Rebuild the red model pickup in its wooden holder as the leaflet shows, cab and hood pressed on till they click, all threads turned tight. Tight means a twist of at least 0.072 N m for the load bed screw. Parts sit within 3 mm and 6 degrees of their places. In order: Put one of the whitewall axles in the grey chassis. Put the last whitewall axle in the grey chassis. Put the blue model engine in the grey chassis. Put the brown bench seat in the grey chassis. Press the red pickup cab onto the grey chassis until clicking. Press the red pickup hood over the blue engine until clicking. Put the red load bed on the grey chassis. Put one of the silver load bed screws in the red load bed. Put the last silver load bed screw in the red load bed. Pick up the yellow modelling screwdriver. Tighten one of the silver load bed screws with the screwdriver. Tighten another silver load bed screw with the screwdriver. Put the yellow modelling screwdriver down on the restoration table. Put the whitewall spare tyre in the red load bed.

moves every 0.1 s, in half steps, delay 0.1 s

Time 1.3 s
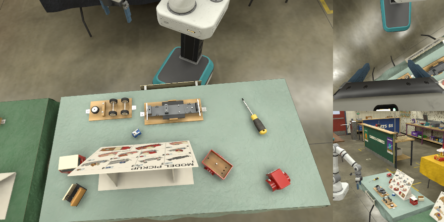C566 R436656435501600500588500453110e499548483

hold
B502500500
B507500499
B513500499
B520500498
B527500497
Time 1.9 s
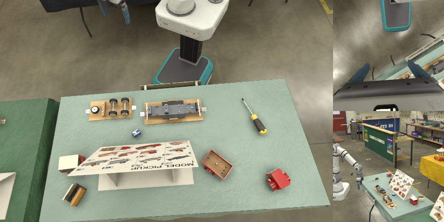C566 R434656431501600500588500453110e497548480

B533500495
B539500494
B544499492
B547499491
B550499492
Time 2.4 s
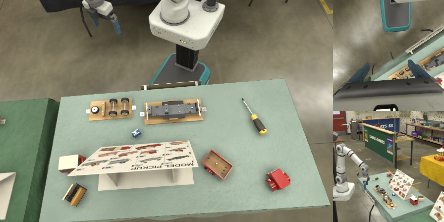C566 R424656414501600500588500453110e488548464

B553499492
B554499492
B553499493
B552499493
B551499494
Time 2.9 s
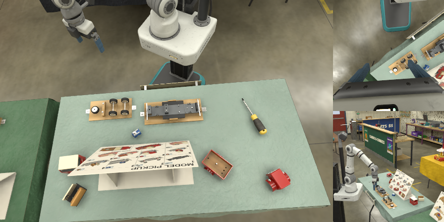C566 R409656392501600500587500451110e475548441

B548498495
B544499496
B539498499
B534498499
B528498501
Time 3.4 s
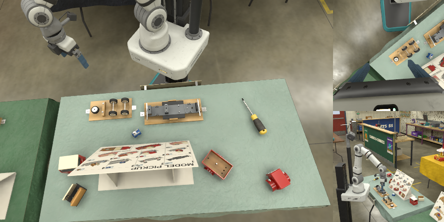C566 R397656375501600501586500449110e462548420

B521498503
B514498504
B507498504
hold
hold
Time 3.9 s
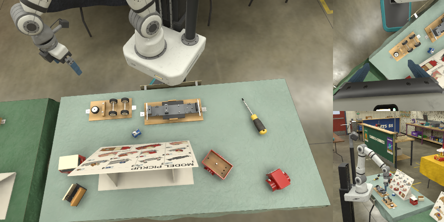C566 R392656367501600501586500448110e457548412

hold
hold
R518514487500520500488 B500500500
R543528474500542500500
R566548457500564500500
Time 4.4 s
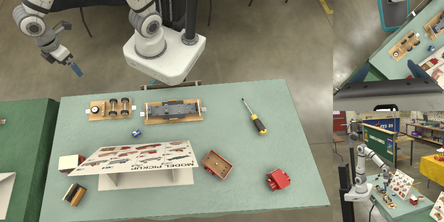C566 R395658365501600500580500440104e457548411

R580564449498578501500
R580580449498580501500
R573590452497574499500
R556594464499558498500
R541590475499542498500
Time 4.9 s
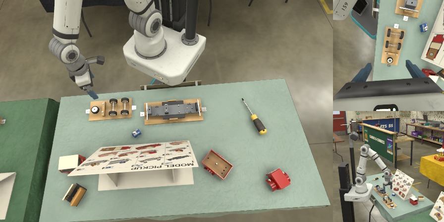C566 R414677353500600500527500404098e455549403

R528588483497528499500
R518588487498518501500
R510578493500510500500
R505562496
R502534499
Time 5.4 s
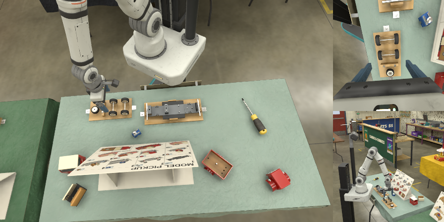C566 R419700350500600501507501400098e444556385

R500510500498500501500
R500500500
hold
R502504499500500500497
R504518500
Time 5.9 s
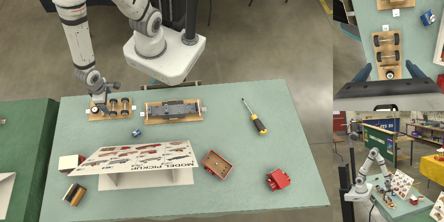C566 R419702350500600500507500400098e442559381

R506536504
R505552502499500498497
R503558501
R500554500500500500497
R500546500
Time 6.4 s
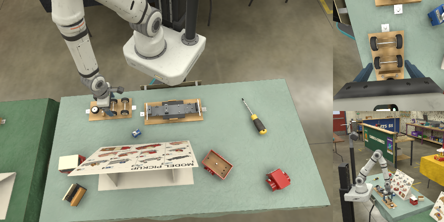C566 R420713350501600500507500400092e436565373

R500526500
hold
hold
R500500500500500500497
hold
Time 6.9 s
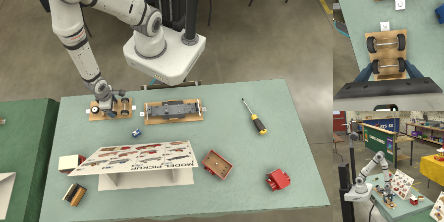C566 R420719350500600500507500400086e433569368

R500500500500500500497
hold
R500498500500500500497
hold
R500500500500500500497
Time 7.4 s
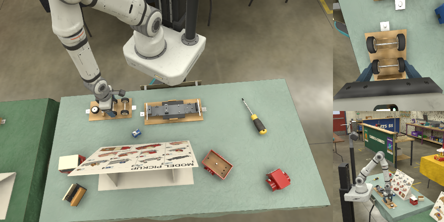C566 R420719350500600500507500400081e433569368

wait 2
R500474500
R502444499
R511414495
R523400488
R546404471
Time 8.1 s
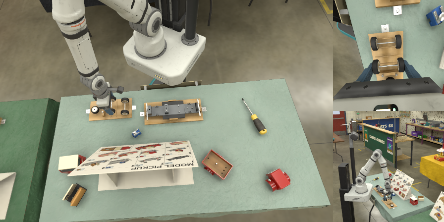C566 R421708349500600500507500400080e439562376

R572422455
R599454442
R619482442
R633498465
R639504493
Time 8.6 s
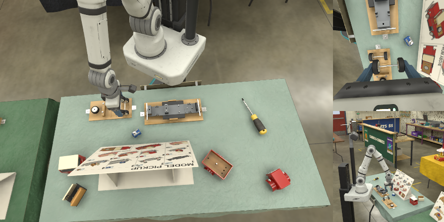C566 R442692338499600500507500400080e457554385

R634512521
R624526537
R594550534
R561568523
R531572510
